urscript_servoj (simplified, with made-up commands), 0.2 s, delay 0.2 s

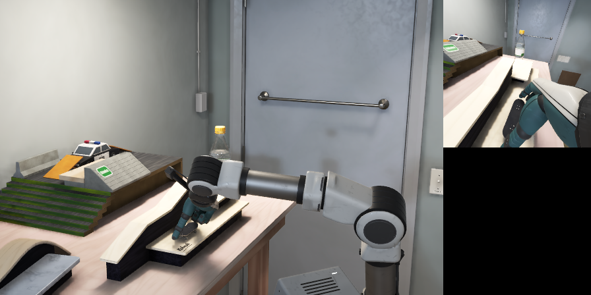R joints 51 -20 79 89 -24 80 113, 672 145 69, 44 12 -89, 30 -95 2, 71, tips 15 -12 123, 15 104 124, 6 44 72, -10 40 64. Camera -313 1152 607, 64 -74 -23, -76 -65 0
servoj([0.8962, -0.3507, 1.3844, 1.5475, -0.4146, 1.3990, 1.9695])
rq_move(66)
set_thumb([0.015, -0.012, 0.123])
set_index([0.015, 0.104, 0.124])
set_middle([0.006, 0.044, 0.072])
set_ring([-0.010, 0.040, 0.064])

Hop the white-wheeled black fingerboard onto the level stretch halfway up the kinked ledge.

servoj([0.8395, -0.3524, 1.3225, 1.5118, -0.4124, 1.4399, 1.9453])
rq_move(64)
set_thumb([0.015, -0.013, 0.123])
set_index([0.015, 0.106, 0.124])
set_middle([0.006, 0.044, 0.073])
set_ring([-0.010, 0.040, 0.066])
